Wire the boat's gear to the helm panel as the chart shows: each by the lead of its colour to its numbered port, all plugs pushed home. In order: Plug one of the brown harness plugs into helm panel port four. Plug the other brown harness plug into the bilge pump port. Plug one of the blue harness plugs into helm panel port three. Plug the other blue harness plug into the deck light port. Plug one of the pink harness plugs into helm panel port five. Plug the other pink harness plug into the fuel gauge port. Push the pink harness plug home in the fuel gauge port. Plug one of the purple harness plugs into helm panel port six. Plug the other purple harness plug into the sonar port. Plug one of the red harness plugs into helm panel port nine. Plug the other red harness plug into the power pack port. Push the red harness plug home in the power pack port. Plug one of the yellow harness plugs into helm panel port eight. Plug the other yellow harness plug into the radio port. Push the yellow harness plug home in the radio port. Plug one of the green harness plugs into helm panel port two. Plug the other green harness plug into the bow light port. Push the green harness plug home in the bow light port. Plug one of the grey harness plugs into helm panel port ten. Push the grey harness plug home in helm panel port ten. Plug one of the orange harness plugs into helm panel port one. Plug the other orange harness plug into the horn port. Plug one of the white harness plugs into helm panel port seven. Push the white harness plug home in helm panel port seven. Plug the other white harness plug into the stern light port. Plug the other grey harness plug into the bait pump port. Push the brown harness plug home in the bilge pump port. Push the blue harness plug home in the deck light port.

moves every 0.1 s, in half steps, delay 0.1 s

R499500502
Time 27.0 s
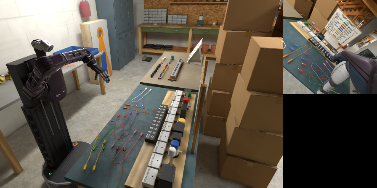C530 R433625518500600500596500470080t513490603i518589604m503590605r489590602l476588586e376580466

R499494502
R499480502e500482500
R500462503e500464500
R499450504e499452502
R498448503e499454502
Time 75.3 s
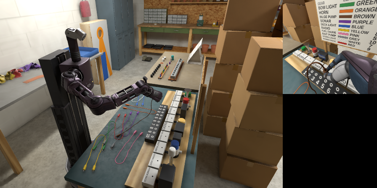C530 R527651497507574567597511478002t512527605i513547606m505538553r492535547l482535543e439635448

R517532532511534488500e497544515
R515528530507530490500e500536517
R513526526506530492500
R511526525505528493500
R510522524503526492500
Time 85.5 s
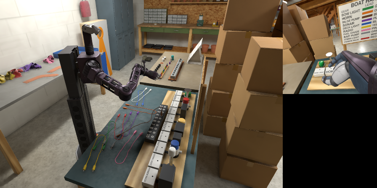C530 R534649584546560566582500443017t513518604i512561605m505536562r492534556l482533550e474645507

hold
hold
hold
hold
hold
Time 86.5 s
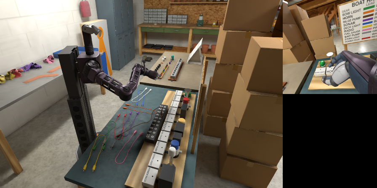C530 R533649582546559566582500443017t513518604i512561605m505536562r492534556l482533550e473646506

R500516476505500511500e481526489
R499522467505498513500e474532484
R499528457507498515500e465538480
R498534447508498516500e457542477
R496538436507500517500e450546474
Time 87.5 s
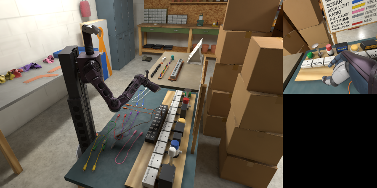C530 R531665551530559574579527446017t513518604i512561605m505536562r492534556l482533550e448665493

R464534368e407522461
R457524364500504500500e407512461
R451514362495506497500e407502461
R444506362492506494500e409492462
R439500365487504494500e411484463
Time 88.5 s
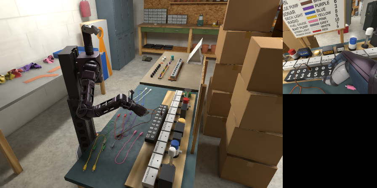C530 R503669484538567564577516438017t513518604i512561605m505536562r492534556l482533550e404660476

R455466431479498495500e457464481
R463464444481498496500e466466486
R470468459485498497500e474470489
R478474469488498496500e480476490
R485480480491498499500e486482492
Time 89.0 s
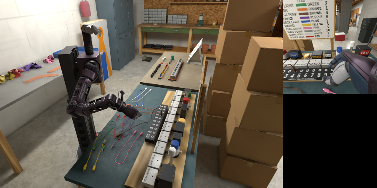C530 R493661468539575553578503438017t513518604i512561605m505536562r492534556l482533550e395653473

R493488490496498499500e493488495
Re498496499
hold
R500500503
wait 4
R503500502
hold
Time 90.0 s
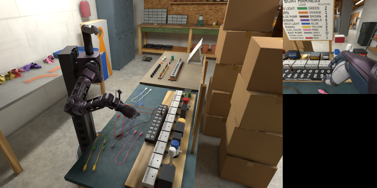C530 R491659466540576551579500439017t513518604i512561605m505536562r492534556l482533550e394651472

R502500501497500500500
R500500503
hold
R500514503
R502540504
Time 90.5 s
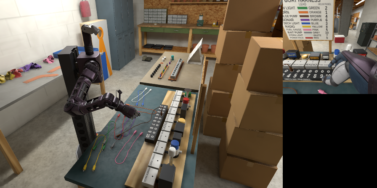C530 R492660466539577550579500439017t513518604i512561605m505536562r492534556l482533550e394651472

R502566504
R504584505
R503592507
R503594507
R503588507
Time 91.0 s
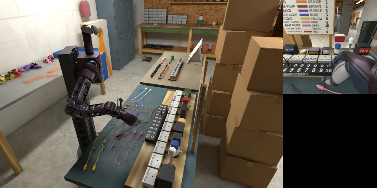C530 R492679466539577551579500439017t513518604i512561605m505536562r492534556l482533550e393659477

R504580505
R504568505
R501556506
R501538506
hold
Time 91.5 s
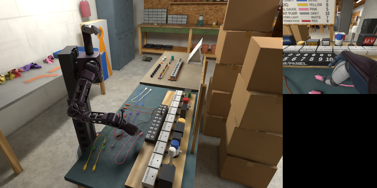C530 R493697467539577551579500439017t513518604i512561605m505536562r492534556l482533550e393665482

hold
hold
hold
R489480485
R473460466
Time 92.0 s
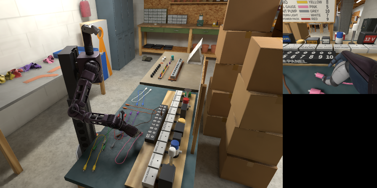C530 R492697466539577551579500439017t513518604i512561605m505536562r492534556l482533550e393665481

R457450447
R448452436
R443458428
R442462427
R442464427
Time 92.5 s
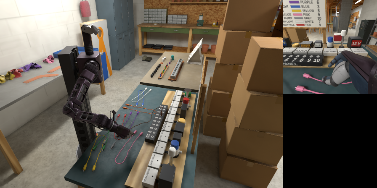C530 R479685450540577551579500439017t513518604i512561605m505536562r492534556l482533550e387658479

R443462428
R449466434
R455470443
R462476453
R471480462
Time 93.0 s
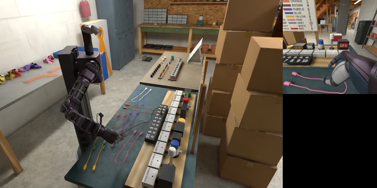C530 R466677433540577551579500439017t513518604i512561605m505536562r492534556l482533550e387653475

R483490478
hold
hold
hold
B501502500
B504509500
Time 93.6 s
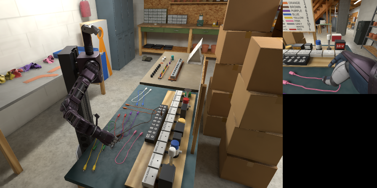C530 R463676430539577551579500439017t513518604i512561605m505536562r492534556l482533550e387651475

B508519500
R503496507500500500500 B513529500
B518538500
B522547500
B524553500
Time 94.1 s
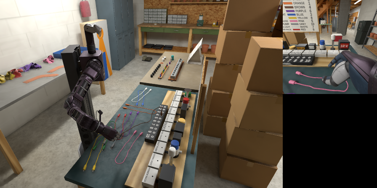C530 R468676444540577551579500439017t513518604i512561605m505536562r492534556l482533550e393651491

B526559500
B528563500
B530565500
B530565500
B529564500
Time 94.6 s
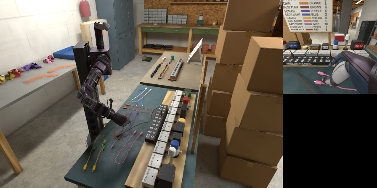C530 R479676476540577551579500439017t513518604i512561605m505536562r492534556l482533550e405651524

B527561500
B525555500
B522549500
B519542500
B515534500
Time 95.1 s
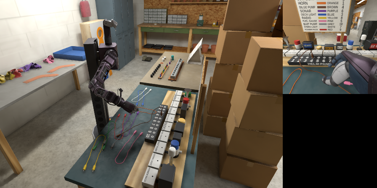C530 R490676506539577551579500439017t513518604i512561605m505536562r492534556l482533550e415651552

B511524500
B506513500
hold
hold
hold
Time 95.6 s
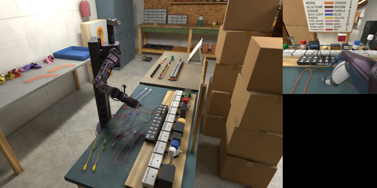C530 R493676514539577551579500439017t513518604i512561605m505536562r492534556l482533550e417651559

hold
hold
hold
hold
hold
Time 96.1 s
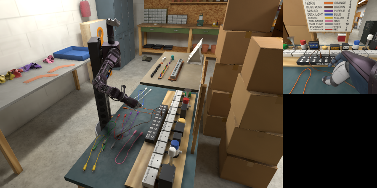C530 R493676514540577551579500439017t513518604i512561605m505536562r492534556l482533550e417651559

R502504501498500503500
R498514499495502511500
R494532491491504523500e509496494
R487548481484506536500e515496493
R479560471479508547500e519492491
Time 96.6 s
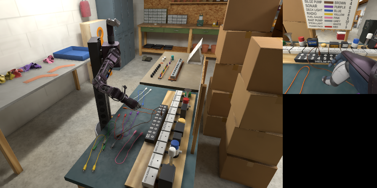C530 R492681513532583547578506437017t513518604i512561605m505536562r492534556l482533550e418651558

R469562461472512554500e518488488
R460558449463514559500e520488490
R452546439456514562500e521486488
R450528432450512563500e524484487
R451510428445512559500e523486489
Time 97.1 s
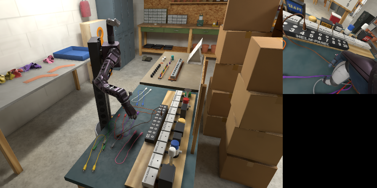C530 R480696499490598519563521425017t513518604i512561605m505536562r492534556l482533550e423648555

R455490429442510554500e521486491
R463474434445506547500e519486491
R473464444448502539500e516488492
R484464454456500530500e515490493
R492468467467500523500e513492495
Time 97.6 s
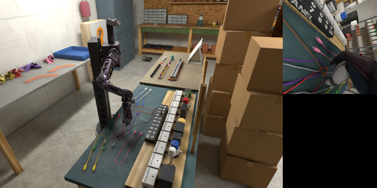C530 R469691481451584477551507415017t513518604i512561605m505536562r492534556l482533550e427644553

R497476480478500514500
R497488493488500506500
hold
hold
hold
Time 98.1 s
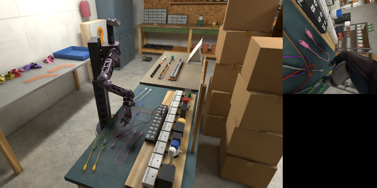C530 R468687476444576467551500414017t513518604i512561605m505536562r492534556l482533550e428644553

R491524496502500497500t500502500i500499500
R480548490506502492500t500507499i501494499m500500499r500500499
R473562486508502486500t500503500i500497500m500501500
R473562486509502484500t501508498i501492498m500500499r500500498l500500499
R477556488506500487500t500497501i500502501m500500501r500500501l500500501
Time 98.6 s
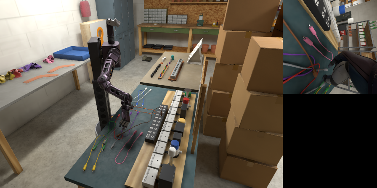C530 R464697474449581470550500413012t513522604i513557605m505536561r492534555l482533550e428648554

R481548492504500491500t500502501i500498501m500500501r500500501l500500501
R489536495t499501501
R492526497t500505500i500496500
R497512500t500506500i500495500
Rt500505500i500495500
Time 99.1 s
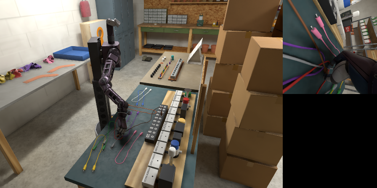C530 R461708472453584473550500413006t513526605i513554605m505536562r492534556l482533550e430651555

Rt500505500i500495500
Rt500504499i500495499
Rt501512496i502488496m500500498r500500498l500500498
Rt502518493i503482493m500500497
Rt502519493i504481493r500500497
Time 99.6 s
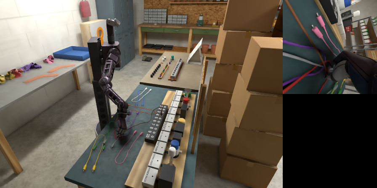C530 R461708472453584473550500413001t513530605i513551606m505537561r492534554l482533549e430651555

Rm500500497l501500498
Ri502481493r500500498
Rm500500497r500500498l501500498
R500502503r500500498l500500498
hold
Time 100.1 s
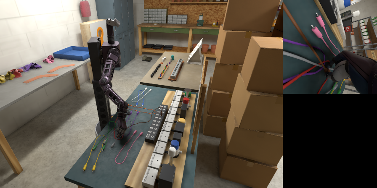C530 R461708472453584473550500413000t510531604i515551606m505537557r492534551l483533547e430651555

Rm500500498r500500498l500500498
hold
hold
Rm500500498r500500499l500500499
Rt504515495i502484494m500500499r500501499
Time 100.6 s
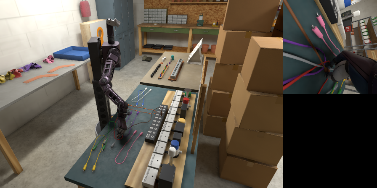C530 R461708472453584473550500413001t510530604i514551606m505537554r492534549l482533544e430651555

Rt503505498i500493497m500500502r500500502l500500502
Rt502495500i499503499m500500507r500501504
Rt502492500i498506499m500500507r500500504l500500505
Rt501492500i498506500m500500506
Rt501495500m500500502r500500502l500500503
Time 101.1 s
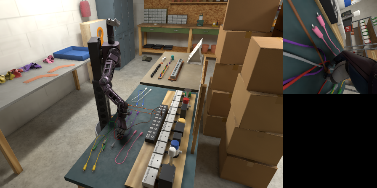C530 R461708472453584473550500413010t512523604i513556605m505536561r492534553l482533548e430651555

Rt500498500i499501500m500500501
Rr500500502
Rt500501500
Rt500502500i500499500
Rt500505500i501495500
Rt500505500
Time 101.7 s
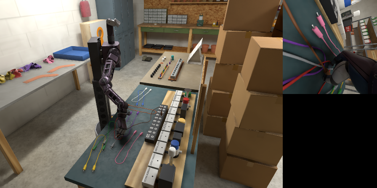C530 R461708472453584473550500413011t513523604i512556605m505536562r492534555l482533550e430651555

Rt500504500i501495500
Rt500504500i500495500
Rt500504500i500495500
Rt500502499i500498499
Rt501509497i502490497m500500499
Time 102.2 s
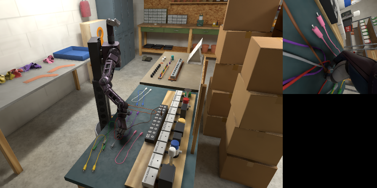C530 R461708472453584473550500413004t512527605i513551606m505536562r492534555l482533550e430651555

Rt502516495i503484494m500500497r500500497l500500498
Rt502519494i503482493l501500498
Rt502518494m500500497
Rm500500497r499500498l501500498
Rr499500498
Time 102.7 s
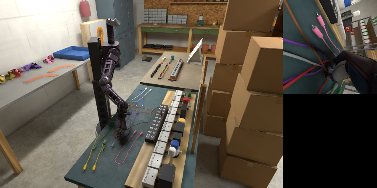C530 R461708472453584473550500413001t512529604i514549605m505537558r492534552l483533548e430651555

Rm500500497r500500498l500500498
hold
Rm500500498r500500498l500500498
hold
Rm500501498r500501498l500501498
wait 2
R502486504
R504468505r499501499l500501499
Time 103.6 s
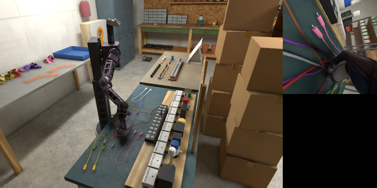C530 R461707472453584473550500413002t512529604i513549605m506538553r492535548l482534543e430651555

R512444511502500497500
R522426521506500492500
R543418533509500484500
R559424545512500479500
R574438555515500476500e503488495
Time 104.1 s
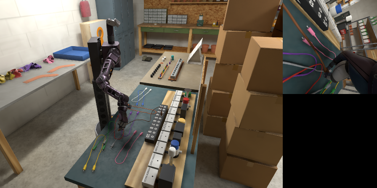C530 R467692476460589477550500413002t512529604i513549605m506538553r491536547l482535543e425647554

R582458564516500474500e511494495
R587474567517500473500
R590482567517500473500e521496495
R590484567518500471500e520490492
R590486567519500470500e521494495
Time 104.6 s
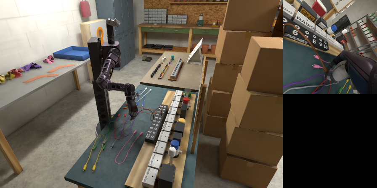C530 R489683492482598489550500413002t512529604i513549605m506538553r491536547l482535543e428645553

R589488568519500467500
R590488567519500467500
R589488568520500465500
R590486567522500466500
R589488568520500468500
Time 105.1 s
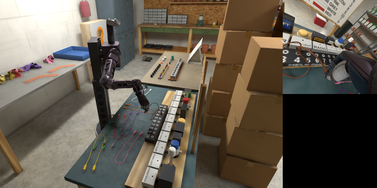C530 R512680509510599506550500413002t512529604i513549605m506538553r491536547l482535543e435648554

R587488567519500467500e532510503
R587490567519500467500
R587490567519498467500
R589490568519498467500
R589490568518500468500
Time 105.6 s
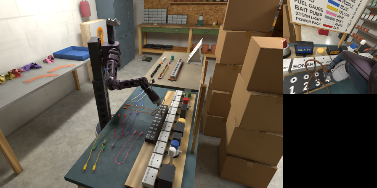C530 R536678527537590522550500414002t512529604i513549605m506538553r491536547l482535543e444652555

R590490567516500470500
R590490567515500472500
R588498565517500473500
R586510566516500474500
R576530559511500478500
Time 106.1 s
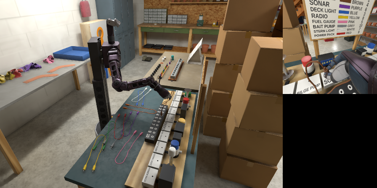C530 R560676543557574534550501414002t512529604i513549605m506538553r491536547l482535543e459660563

R558548546508500481500
R537556531506500487500
R519554518
R507538507
R502520504
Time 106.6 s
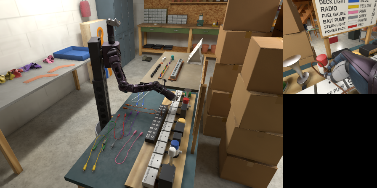C530 R571688552565566538550500414002t512529604i513549605m506538553r491536547l482535543e465668572

R499506502
R499502502
hold
hold
hold
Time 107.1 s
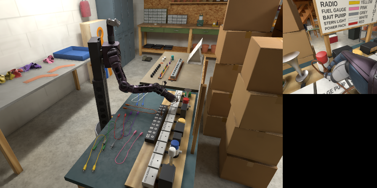C530 R571689552565566538550500414002t512529604i513549605m506538553r491536547l482535543e466668572

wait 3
R497496500
hold
R499498502
hold
R498500503
R496502502506500499500
R497506500513500499500
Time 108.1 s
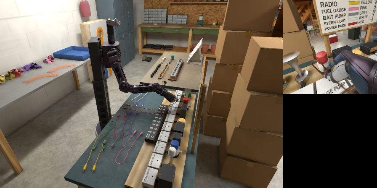C530 R571689552565565539550501414002t512529604i513549605m506538553r491536547l482535543e465668572

R497510500516500499500
R497510500516500499500
R497510500512500501500
R497510500507500500500
R499510502
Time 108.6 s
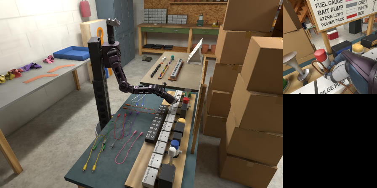C530 R571691552565560546550511414002t512529604i513549605m506538553r491536547l482535543e465668572

R499510502
R500508503
R499508502
hold
R498502503
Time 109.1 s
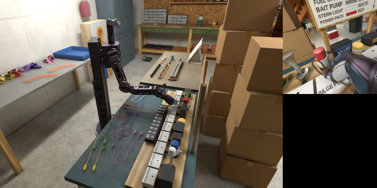C530 R571693552566560546550511414002t513529604i513549605m506538553r491536547l482535543e466668572

hold
hold
R499506502t501520492i503480491r500501500
R498510503t501522491i504478490
R497514505i503477490
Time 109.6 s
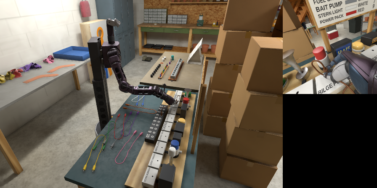C530 R570694552566560546550511414001t513529604i515549606m506538553r491536547l482535543e465669573

R497516505
R498518506t502522491
R499520509
R499522509
R499522509
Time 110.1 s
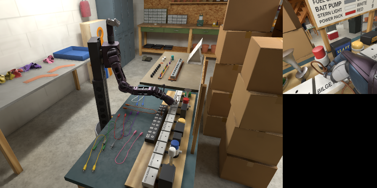C530 R570695552567559546550510414001t514529604i514549606m506538553r491536547l482535543e465669573

hold
hold
R503522507t502526488i504474486
R503524507t503529486i505471484
R503526507t503530485i505471483
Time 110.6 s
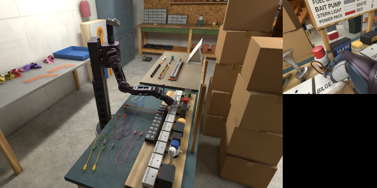C530 R570695552567559546550510414001t514529604i514548605m506538553r491536547l482535543e465669573

R501528508
hold
hold
hold
R503510507t500516494i502484493
R505500503t499500500i500499500
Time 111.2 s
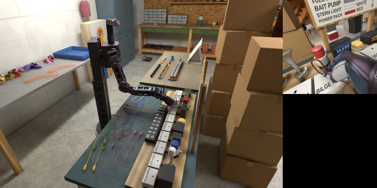C530 R570696552567559546550510414001t516529604i514549605m506538553r491536547l482535543e465669573

R503498502t500498500i500502500
Rt500496500i500503500
Rt499491500i500509500m500500502r500500501l500500501
Rt498491500i499509500m500499504r500498505l501497502
R500498503t498495500m500499503r500499503l500499504
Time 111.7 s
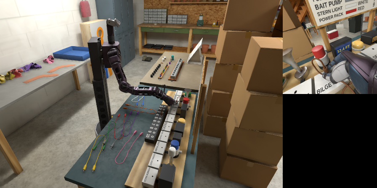C530 R571696552565560546550511414011t515522605i513556606m506537554r491536548l482535543e466669573

Ri499502500m500499506r500498505l501498504
R497496500t499499500i500501500m500500505r500499504l500500505
R487486494t499499500m500500505r500499504
R474472484m500500502r500500502
R463460476r500500501e463480466
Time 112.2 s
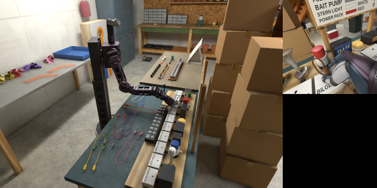C530 R569694551565560546550511414017t513519605i513561606m506536562r491534555l482533549e463668571

R455452473
R448450487
R442446503
R439444513
R441446514
